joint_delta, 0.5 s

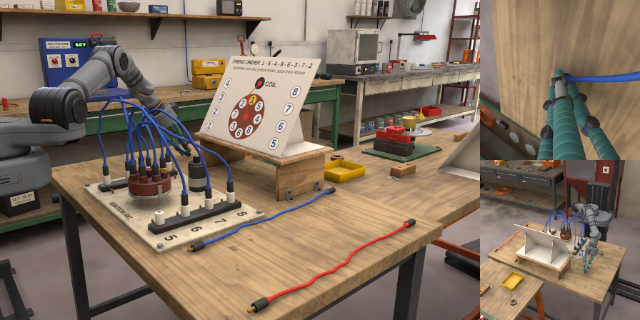R joints 36 -78 63 62 -50 42 97, 705 229 36, 54 -1 -84, -51 -80 -32, 19. Torso joints 732. Base. Camera -45 -1110 446, 58 76 -29, 79 -61 -1

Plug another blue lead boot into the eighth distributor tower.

R488513455513518529459481
